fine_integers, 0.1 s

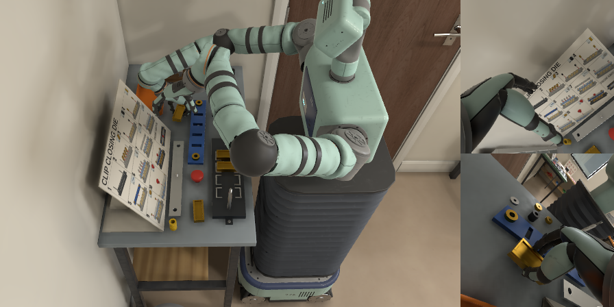R 486 -276 40, 0 -1 -100, -98 20 -1, 28, tips 13 18 104, 19 59 105, 5 59 105. L 465 52 391, 0 0 -100, -100 0 0, 81, tips 13 10 103, 18 -89 104, 3 -90 105. Base. Camera 392 822 1195, -6 -61 -79, -100 4 5
48556,-27580,3987,19857,-24289,165,2808,1271,1805,10436,1926,5882,10501,476,5864,10506,46539,5211,39130,22216,-22196,-46,8060,1271,1031,10332,1783,-8904,10426,343,-8953,10525,0,0,0

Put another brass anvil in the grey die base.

46957,-24479,5219,17787,-25876,96,1348,1557,4676,9431,1838,4530,10114,444,4479,9992,46516,5225,39136,22227,-22206,-35,8060,1271,1031,10332,1784,-8904,10426,343,-8953,10525,16,-13,0
